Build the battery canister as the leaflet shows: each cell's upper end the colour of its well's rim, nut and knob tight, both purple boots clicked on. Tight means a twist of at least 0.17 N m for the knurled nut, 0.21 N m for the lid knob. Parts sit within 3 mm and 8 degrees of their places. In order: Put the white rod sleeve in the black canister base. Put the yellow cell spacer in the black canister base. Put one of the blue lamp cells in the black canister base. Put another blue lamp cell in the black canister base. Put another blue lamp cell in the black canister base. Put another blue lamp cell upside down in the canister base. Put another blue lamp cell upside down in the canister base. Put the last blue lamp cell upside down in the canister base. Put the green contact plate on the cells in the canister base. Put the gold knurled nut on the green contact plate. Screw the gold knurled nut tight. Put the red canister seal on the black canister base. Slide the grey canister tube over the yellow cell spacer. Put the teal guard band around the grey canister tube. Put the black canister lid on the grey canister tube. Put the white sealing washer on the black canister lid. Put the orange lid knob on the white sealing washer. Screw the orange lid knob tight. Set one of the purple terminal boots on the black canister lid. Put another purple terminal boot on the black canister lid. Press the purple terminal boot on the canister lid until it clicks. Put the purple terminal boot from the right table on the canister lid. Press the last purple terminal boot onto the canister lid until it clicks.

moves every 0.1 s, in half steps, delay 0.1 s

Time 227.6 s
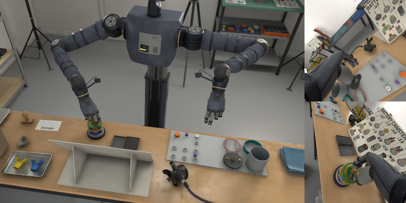C541 R432754499500600500556500417015t515532624i524562625m506563625r490542556l478541551e375699584 L572721473500600500527500596031t515476625i524430626m506430625r490460566l479461559e639672550

hold
hold
R499502499501536501500
R499502499501570501500
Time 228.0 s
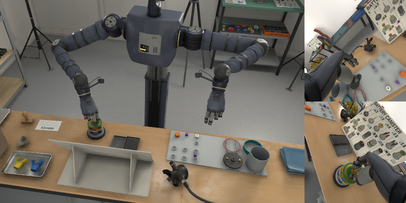C541 R432754499500600500544500410015t516532624i524562625m506563625r490542556l478541551e375700586 L572721473500600500527500596031t515476625i524430626m506430625r490460566l479461559e639672550

R499502499500580500500
R499502499500576500500
R499502499500548500500
R497502500501518501500
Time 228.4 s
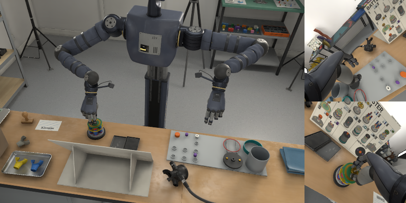C541 R432754498501600500490500401015t515532624i524562625m506563625r490542556l478541551e378707583 L572721473500600500527500596031t515476625i524430626m506430625r490460566l479461559e639672550

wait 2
Rt502525490i498487495m500488495r500501500
R497502500500500500500t501509498i499495499m500496499
Rt500499500i500501500m500501500r500499500
Rt500498500i500502500m500502500r500499500
